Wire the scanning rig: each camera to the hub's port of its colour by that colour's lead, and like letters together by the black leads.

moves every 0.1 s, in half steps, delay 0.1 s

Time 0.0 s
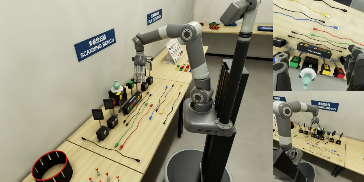C532 R498656562500600500478500403153t500408676i530590678m500590678r470590678e573564502

hold
R500496500
R500486500e500486500
R500472500e500470500
R500462500e500460500
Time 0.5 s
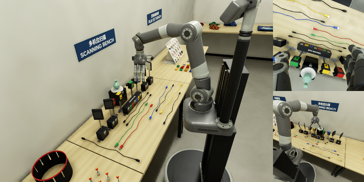C532 R498653562500600500478500403153t500408676i530590678m500590678r470590678e573563502

R500452500e501458499
R500450500e501458499
R500456500e500460500
R500460500e500460500
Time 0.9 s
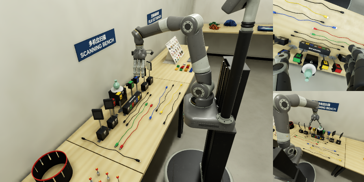C532 R498643562500600500478500403153t500408676i530590678m500590678r470590678e573554501

R500458500e500460500
R500458500e500460500
R500462500e500460500
R500462500e500460500
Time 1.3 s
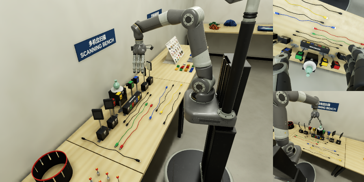C532 R498634562500600500478500403153t500408676i530590678m500590678r470590678e573545501

R500462500e500460500
R500462500e500460500
R500462500e500460500
R500468500e499460501
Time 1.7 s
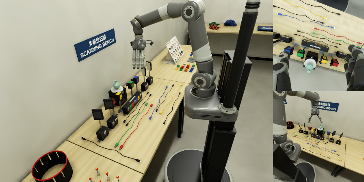C532 R498625562500600500478500403153t500408676i530590678m500590678r470590678e573536501

R500480500e499470501
hold
hold
hold
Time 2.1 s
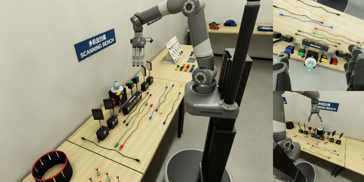C532 R498622562500600500477500403153t500408676i530590678m500590678r470590678e573530502

hold
hold
B500500501
B500500509
B500500521
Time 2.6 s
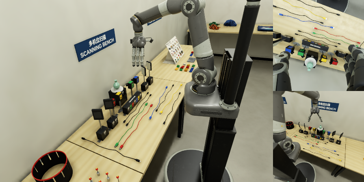C532 R498622562500600500478500402153t500408676i530590678m500590678r470590678e573530502

B500500534
B500500546
R500500497 B500500556
B500500563
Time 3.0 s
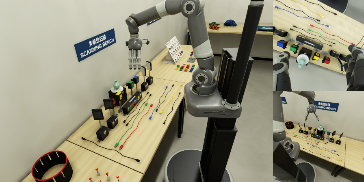C532 R490622548500600500489500401153t500408676i530590678m500590678r470590678e571530498

R499498498 B500500569
R499498498 B500500572
B500500573
B500500571
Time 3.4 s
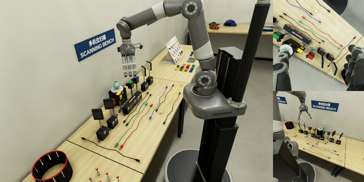C532 R478622521500600500511500401153t500408676i530590678m500590678r470590678e569530490

B500500568
B500500563
B500500555
R501500502 B500500545
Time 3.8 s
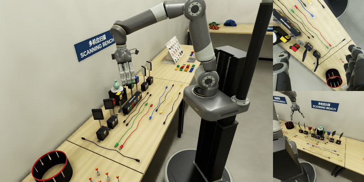C532 R473622493500600500531500405153t500408676i530590678m500590678r470590678e568530481

B500500533
B500500520
R500500502 B499500507
R499500504 B490500495
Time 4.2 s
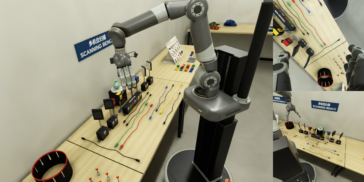C532 R472622481500600500540500408153t500408676i530590678m500590678r470590678e568530477

B477500484
B467501477
B467501477
B478500486
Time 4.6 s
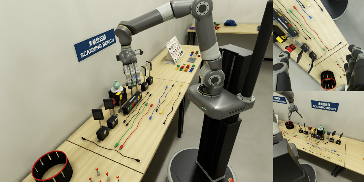C532 R483621493500600500535500406153t500408676i530590678m500590678r470590678e576530482

B493500494
B501500492
B502500484
B500500474
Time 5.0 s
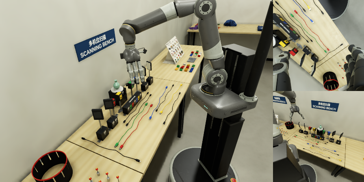C532 R485622498500600500532500405153t500408676i530590678m500590678r470590678e582530485

B499500465
R501500502 B500500457
B500500450
B500500443
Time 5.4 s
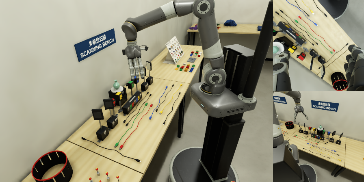C532 R488622514500600500521500402153t500408676i530590678m500590678r470590678e581530489

B500500437
B500500432
R500500500 B500500428
R501500502 B500500424
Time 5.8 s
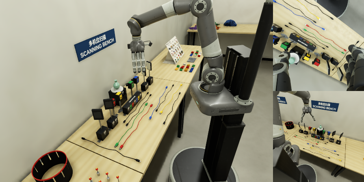C532 R496622540500600500501500400153t500408676i530590678m500590678r470590678e583530497

B500500422
B500500421
B500500421
B500500422
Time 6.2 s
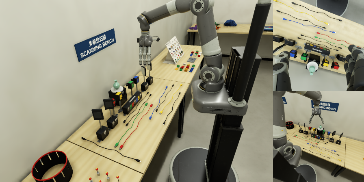C532 R513622569500600500476500403153t500408676i530590678m500590678r470590678e586530506

B500500424
B500500426
B500500431
B500500436
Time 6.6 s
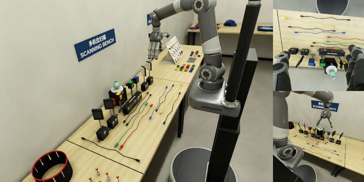C532 R535622593500600500454500411153t500408676i530590678m500590678r470590678e592530514

B500500442
B500500449
B500500456
R499500497 B500500464
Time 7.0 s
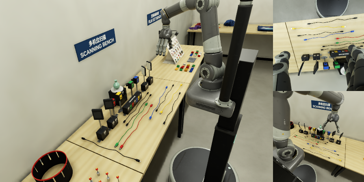C532 R555622606500600500440500420153t500408676i530590678m500590678r470590678e597530519

B500500472
B500500481
R498500499 B500500490
R496500499
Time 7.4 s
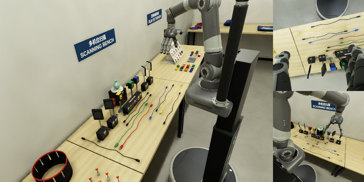C532 R564622611500600500434500425153t500408676i530590678m500590678r470590678e600530521

hold
hold
hold
E502500
E519501
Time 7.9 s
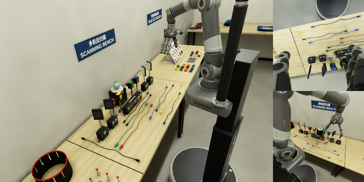C532 R564622611500600500433500425153t500408676i530590678m500590678r470590678e600530521

E548503
E579505
E599506
E600505
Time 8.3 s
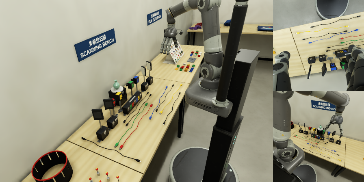C532 R564622610500600500434500425153t500408676i530590678m500590678r470590678e600530521

E581504
E549503
hold
hold
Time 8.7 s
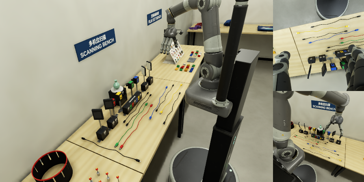C532 R564622610500600500434500425153t500408676i530590678m500590678r470590678e600530521

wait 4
Ri500501500r500501500
Ri500508497r500508497
Ri500517491r500517491
Ri500528483r500528483
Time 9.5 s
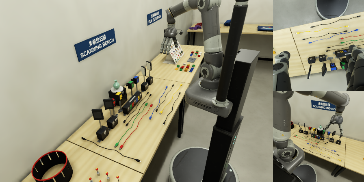C532 R564622610500600500433500425153t500408676i530593678m500590678r470593678e600530521

Ri500523485r500523485
Ri500517488r500517488
Ri500508493r500508493
hold
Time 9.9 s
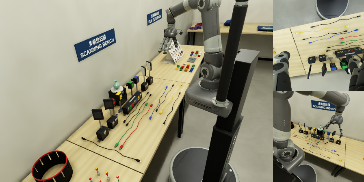C532 R564622610500600500433500425153t500407676i530620661m500590678r470620661e600530521

hold
R487524498500496500500t500506500m500494500
R473550495499490499500t500512500m500488500
R462572494499478499500t500511500m500489500
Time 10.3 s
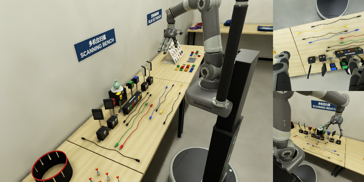C532 R563624610500600500434500425153t500409676i530624657m500588678r470624657e600530522

R455584496499468499500t500510499m500490499
R455590493497462497500t500508499m500490499
R455590493497456497500t500507500m500489500
R455592493497454497500t500506500m500488500
